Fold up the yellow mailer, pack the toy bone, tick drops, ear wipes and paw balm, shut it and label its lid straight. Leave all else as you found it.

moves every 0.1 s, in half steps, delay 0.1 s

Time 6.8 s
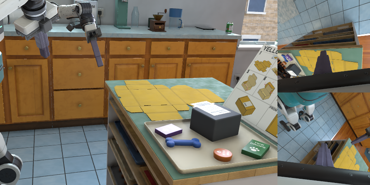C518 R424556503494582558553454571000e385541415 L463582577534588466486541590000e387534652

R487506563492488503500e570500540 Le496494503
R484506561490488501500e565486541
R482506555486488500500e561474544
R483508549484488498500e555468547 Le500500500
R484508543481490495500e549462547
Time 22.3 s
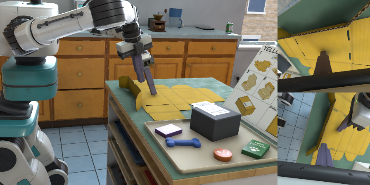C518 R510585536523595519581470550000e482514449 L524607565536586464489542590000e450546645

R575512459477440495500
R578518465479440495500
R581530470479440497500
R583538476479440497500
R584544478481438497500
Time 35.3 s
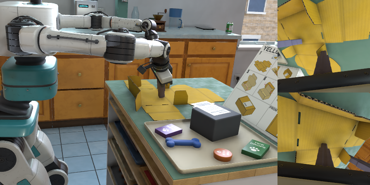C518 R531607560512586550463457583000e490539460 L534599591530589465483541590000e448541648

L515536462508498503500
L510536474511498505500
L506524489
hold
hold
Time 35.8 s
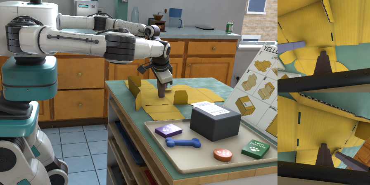C518 R531607560512586550463457583000e490539460 L537605581528592472481533592000e454541639

hold
hold
hold
L504506501
hold
L502506502
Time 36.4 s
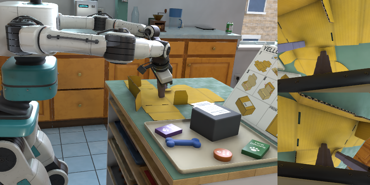C518 R531607560512586550463457583000e490539460 L537606582528592472481534592000e454542639

hold
hold
L536494513512498496500
L568484527521498495500
L578486535524496501500
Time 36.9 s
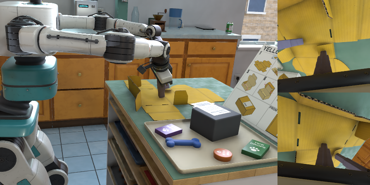C518 R531607560513586550463457583000e490539460 L541604584530593478481529594000e455541637

L565494543525494508500
L531502550529492516500
L499510551532492524500
L493508533523494517500
L497504510
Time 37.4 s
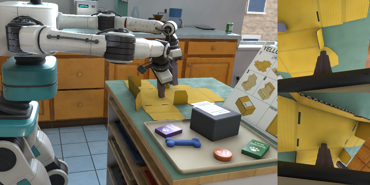C518 R531607560512586550463457583000e490539460 L550604596518598502474502596000e465537612

hold
hold
hold
hold
hold
L504502499
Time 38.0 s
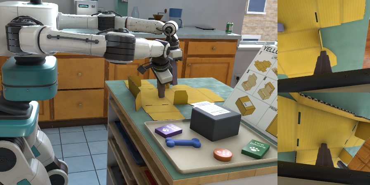C518 R531607560512586550463457583000e490539460 L550604596517598504473500596000e465537610

hold
hold
hold
R494542489 L489500495502500498500
R494544487 L479494493503500493500
L479486495506500485500
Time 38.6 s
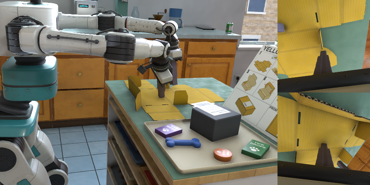C518 R531607560512586550463457583000e490539460 L549603596518598505473500596000e465536612

L485482496506500475500
L485478494508500469500
L481478493511500464500
L476480489511502464500
L472482488509502466500
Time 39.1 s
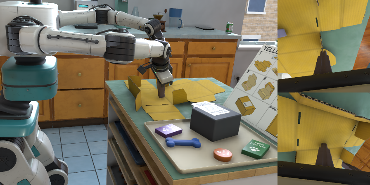C518 R531607560512586550463457582000e490539460 L544597595544589513472499596000e457530633

L468484488506502473500e480480527
L468486486505502479500
L464492485504500485500
L462498485503500493500
L458508486502500500500
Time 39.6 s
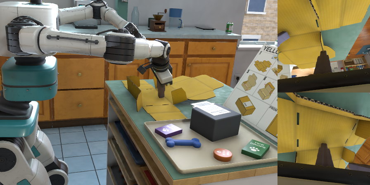C518 R531607560512586550463457582000e490539460 L537590593568571518473501596000e451525641

L456514486
L456522486
L460528488
L464530491
L471534494
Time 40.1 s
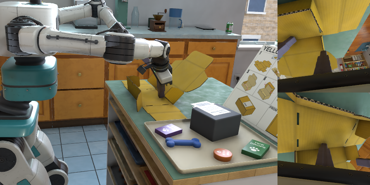C518 R531607560512586550463457582000e490539460 L526588589571568519473501596000e450523643

L483532496
L494530499501500508500
hold
hold
hold
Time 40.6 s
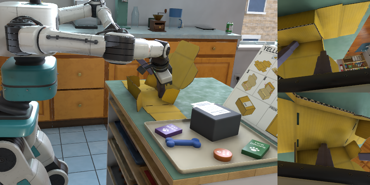C518 R531607560513586550463457582000e490539460 L522589588570569519473501596000e449523643

hold
R496546488 L496530501
R496548486 L486536498
L481540497
L486540498
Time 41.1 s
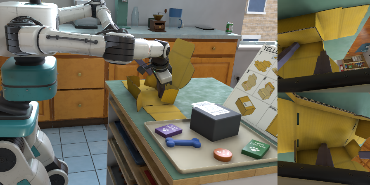C518 R531607560513585550463457582000e490539460 L519590587570569519473501596000e450524643

L496534501
hold
hold
hold
R496522486488500504500
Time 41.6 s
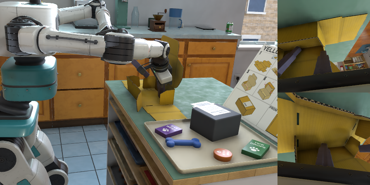C518 R531607560513585550463457582000e490539460 L516592586569570519473501596000e450525643

R497494482484502502510
R495456464480502499509
R493424451475504494520
R497420438470506488500
R504440433466508489533e488428504
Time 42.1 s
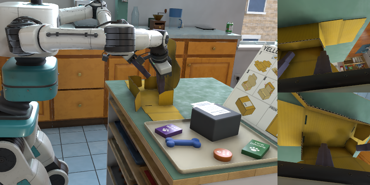C518 R530598553515591538464469588001e489530459 L517593586569570519473500596000e450525643

R514466431464508489500e492444513
R519492437464508491500
R522524458477506495500
R520544485490504497486
R516552500
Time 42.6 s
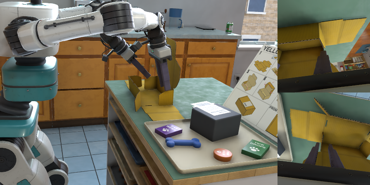C518 R533591537526596511469498595034e487519461 L517593586569570519473501596000e450525643

R513546506
R507530505
hold
hold
R502500502500500500490
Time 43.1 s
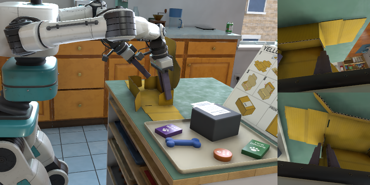C518 R536600537526596509470500595020e489524463 L517593586569570519473501596000e450525643

hold
hold
R502502502500500500490
hold
hold
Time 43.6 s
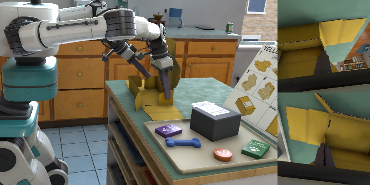C518 R536600537526596508470500595002e489523463 L517593587569570519473500596000e450525643

hold
R501512504
R501520504 L500512502
R501522504 L499498508499500506500
L497484523498500512500
L490484556494498525500
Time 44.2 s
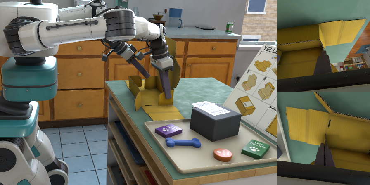C518 R536600537526596508471500596002e489524464 L517593587568571519473500596000e449525644

L480496588489494538500
L477510596486496542500
L477520594488498542500
L479532590488498540500
L480542584487498538500
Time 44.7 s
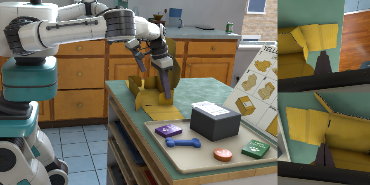C518 R536600537526596508470500596002e489524464 L511592608542590513470500596000e436523657

L481548578489500536500
L483548565492500531500
L492546540497500519500e504512499
L500544514
L502528502500500502500
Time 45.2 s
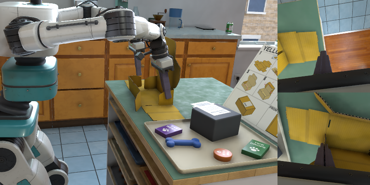C518 R536600537526596508470500596002e489524463 L506604626514599504470500595000e433529661

hold
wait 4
L502502502
hold
hold
L510504501500502500500
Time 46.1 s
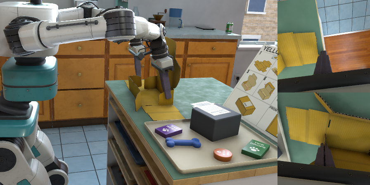C518 R536600537526596508470500595002e489524464 L506607627513599504470500595000e433530661

L518508499500506500500
L522510499500506500500
L520508497500506500500
L515506492
L510504488
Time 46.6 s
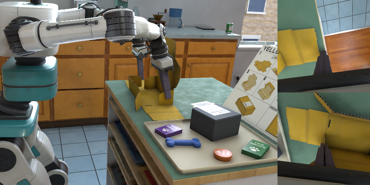C518 R536600537526596508470500595002e489524464 L510609626514599504474500597000e436530659

hold
L505502491
L505498491
L507490491496502499500
L506482489490502497500
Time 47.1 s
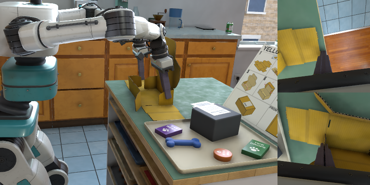C518 R536600537527596508470500596002e489524464 L511608625513599505474499597000e437530658

L508476485485500496500
L509472478481500495500
L510472474477500493500
L511474466475500494500
L514482458477502493500
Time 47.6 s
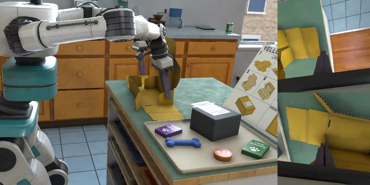C518 R536600537527596508470500596002e489524464 L511601623517598491474513596000e433530661

L517500447481502495500
L518520439486500498500
L516532431492500499500
L516542425498502502500
L519528449506500501500e540494468
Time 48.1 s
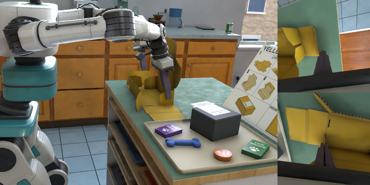C518 R536600536527596508471500596002e489524463 L514601611519596481475523594000e434532660

L513514464510500503500
L508516483512502502500
L497522519515500504500
L493528533515500504500
L497534521513500504500
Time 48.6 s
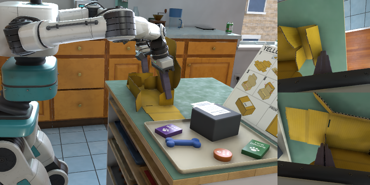C518 R536600537527596508471500596002e489523463 L515605609516599494475510596000e442530653

L502522502510500503500
L505508489506500501500
L505504489
L505504491
L503500495
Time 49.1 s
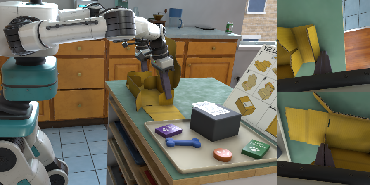C518 R536600537527596508470500596002e489524463 L515609609515599501475503597000e445530651

L503494493
L503486493496500499500
L503482493492500499500
L505480491488500498500
L505480489485502496500
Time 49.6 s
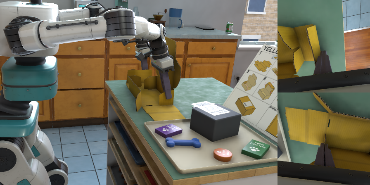C518 R536600537527596508470500596002e489524463 L515606608515599498474506596000e444529651

L506476487483502494500
L506476483481500495500
L509474477477500493500
L510474472473502494500
L511474466473502494500
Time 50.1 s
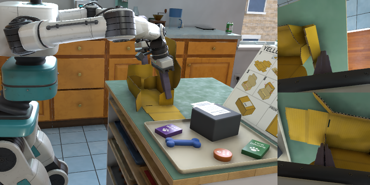C518 R536600537527596508470500596002e489524463 L516599606520596482475523594000e439530656

L511480464475500494500
L509490477483500496500
hold
L502500498
hold
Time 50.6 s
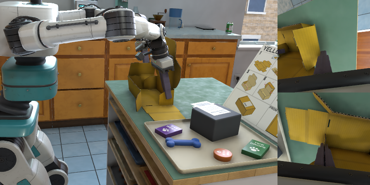C518 R536600537527596508470500596002e489524463 L517595600523592468476537590000e437533658

L502502500498500498510
L501504496485498494508
L501506492470498490514
L501508490464498489500
L502504488464498489539
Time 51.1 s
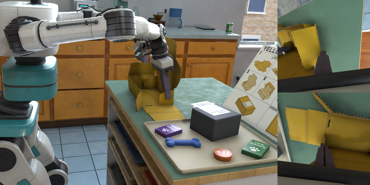C518 R536600537527596508470500596002e489524463 L517596599528585456477551583000e433536662

L506492475466498489500
L511482464470496488540
L514478458482496490540e494504503
L516480457495494493523
L518486453505496495500
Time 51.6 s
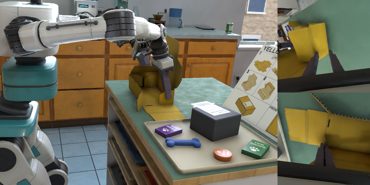C518 R537600537527596510471498596003e489524463 L519593592537570439480570568038e426543665

L517498447512498498500
L513506452521498503500
L512510456529498504503
L512514460533498505500
L513516464533498505503
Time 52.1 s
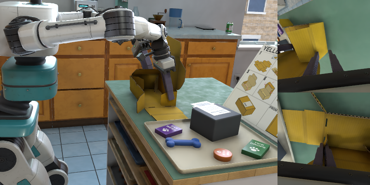C518 R539600534529596506474502597006e489524462 L520593588538581456477555581035e433536662

L514518460533500505500
R481522525 L516520455533502507503
L516534457534502509500e564472428
L514550458532502510504e562480424
R506506499500500502500 L508506499498500500500e498502502
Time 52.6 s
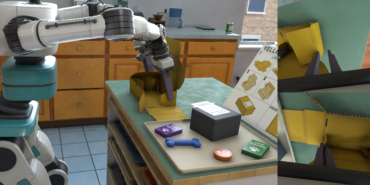C518 R539600534530595505474503597005e489524463 L520592588531594487473523594026e444525650

L506508501484500498504
hold
L502504488
R500506502 L503504490
L501504494498502500512
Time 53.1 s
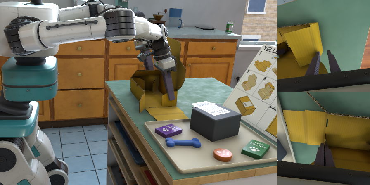C518 R539600534529596506475502597002e489523462 L521593589531594484472525593027e444525650

L497504507
L493506519494502499512
L492508525481502497500
L495506521471502496500
L496506517467502495500
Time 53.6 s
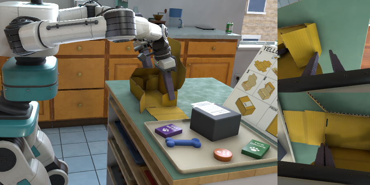C518 R540600534529596506475501597002e489523463 L519594593532591474474535590040e439528655

L498506512465502493500
L496508513463502495500
L496506515465502495500
L496504515465502495500
L496504515467502495500
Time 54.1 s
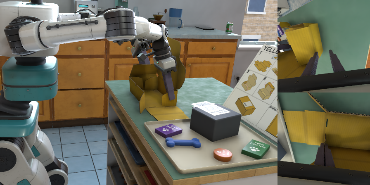C518 R539600534529596506474501597002e489523463 L518595597536576446479563574040e427539665

L499504510481502497500
hold
L502500498500500500500
hold
L500502500
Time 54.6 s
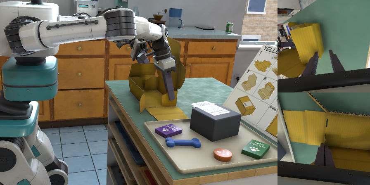C518 R539600534529596506474501597002e489523463 L518595598537568436481572566040e423545667

hold
L498502500
hold
L498502498
hold
hold
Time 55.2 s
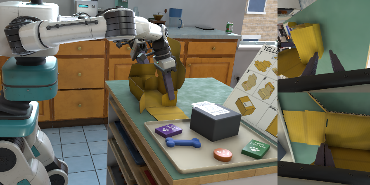C518 R539600534529596506474501597002e489523463 L517595598537568437481572566040e422545667

L500500498500500500503
R500510498 L502496488500498500500
R500512498 L506492475
R500516498 L508490469500498498500
R500520498 L510490470
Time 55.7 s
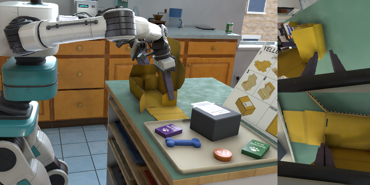C518 R539600534529595506474501597002e489523463 L518594595538568437480572566043e423544667

R500522498 L510488470502498500500
R500524498 L512490468502496500500e519480491
L513494466502496498500e517480492
L513498466504498499497e522490487
L513504466508498501500e528486484
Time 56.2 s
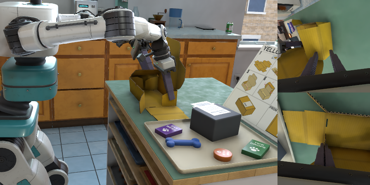C518 R539600534530595507475501597002e489524463 L520591586541568439479572567043e427541665

L512510470512498500500e530482482
L509510480508498501500
hold
hold
R499524496
